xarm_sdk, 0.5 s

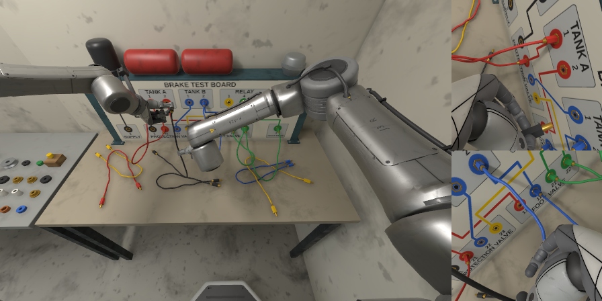R 615 161 182, 31 83 -47, 69 -54 -48, 11, tips 16 31 123, 18 70 124, 7 47 80, -11 43 71. L 713 204 310, 56 -76 -34, -25 -54 80, 0, tips 18 -39 122, 19 -62 123, 7 -48 68, -11 -47 60. Base. Head -1 47. Camera 137 2 700, 68 -1 -74, -1 -100 0
right.set_servo_cartesian([614.6, 161.3, 182.4, -134.2, -47.6, 14.9])
right.set_gripper_position(91)
right.move_thumb(16.5, 31.4, 122.6)
right.move_index(17.8, 70.1, 123.7)
right.move_middle(7.0, 47.2, 80.1)
right.move_ring(-10.8, 43.2, 70.8)
left.set_servo_cartesian([713.0, 204.4, 310.2, 112.9, -29.3, 24.9])
left.set_gripper_position(1)
left.move_thumb(17.7, -38.9, 122.2)
left.move_index(18.9, -62.0, 123.2)
left.move_middle(7.2, -48.3, 67.9)
left.move_ring(-11.1, -47.0, 60.0)
base.move(0.0, 0.0, 0.0)
head.move(-0.6, 47.1)

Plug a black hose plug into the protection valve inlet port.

right.set_servo_cartesian([614.7, 186.9, 181.2, -134.3, -47.5, 14.4])
right.set_gripper_position(81)
right.move_thumb(17.0, 33.3, 122.6)
right.move_index(18.1, 68.6, 123.6)
right.move_middle(6.2, 47.2, 79.6)
right.move_ring(-10.8, 43.1, 70.5)
left.set_servo_cartesian([712.8, 204.3, 310.3, 113.0, -29.3, 24.9])
left.set_gripper_position(0)
left.move_thumb(22.7, -68.8, 105.1)
left.move_index(25.0, -34.8, 103.6)
left.move_middle(7.1, -47.9, 68.4)
left.move_ring(-11.1, -46.5, 60.4)
